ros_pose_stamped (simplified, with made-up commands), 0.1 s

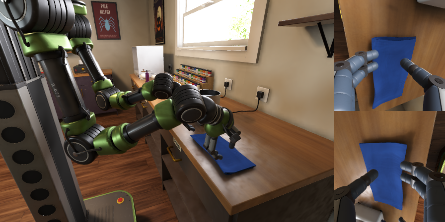R 541 -382 942, 35 8 -93, -93 -2 -35, 38, tips 0 -28 146, 12 27 147, -12 27 146. L 547 -186 942, 37 -1 -93, 93 -2 37, 38, tips 0 28 145, 12 -27 147, -12 -27 146. Camera 232 -733 1257, 29 88 -38, 95 -32 -2
right_pose: {position: {x: 0.5412, y: -0.3816, z: 0.9422}, orientation: {x: -0.705, y: 0.685, z: -0.101, w: 0.154}}
right_gripper: {position: 0.0380}
right_thumb: {thumb_x: 0.0000, thumb_y: -0.0283, thumb_z: 0.1455}
right_index: {index_x: 0.0115, index_y: 0.0269, index_z: 0.1468}
right_middle: {middle_x: -0.0115, middle_y: 0.0267, middle_z: 0.1464}
left_pose: {position: {x: 0.5470, y: -0.1861, z: 0.9415}, orientation: {x: 0.701, y: 0.687, z: 0.134, w: 0.136}}
left_gripper: {position: 0.0381}
left_thumb: {thumb_x: 0.0000, thumb_y: 0.0281, thumb_z: 0.1452}
left_index: {index_x: 0.0115, index_y: -0.0271, index_z: 0.1467}
left_middle: {middle_x: -0.0115, middle_y: -0.0271, middle_z: 0.1465}

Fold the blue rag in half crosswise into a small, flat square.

right_pose: {position: {x: 0.5415, y: -0.3820, z: 0.9701}, orientation: {x: -0.705, y: 0.685, z: -0.101, w: 0.153}}
right_gripper: {position: 0.0381}
right_thumb: {thumb_x: 0.0000, thumb_y: -0.0288, thumb_z: 0.1453}
right_index: {index_x: 0.0115, index_y: 0.0273, index_z: 0.1463}
right_middle: {middle_x: -0.0115, middle_y: 0.0268, middle_z: 0.1463}
left_pose: {position: {x: 0.5473, y: -0.1865, z: 0.9696}, orientation: {x: 0.701, y: 0.687, z: 0.133, w: 0.135}}
left_gripper: {position: 0.0383}
left_thumb: {thumb_x: 0.0000, thumb_y: 0.0291, thumb_z: 0.1452}
left_index: {index_x: 0.0115, index_y: -0.0278, index_z: 0.1464}
left_middle: {middle_x: -0.0115, middle_y: -0.0272, middle_z: 0.1464}
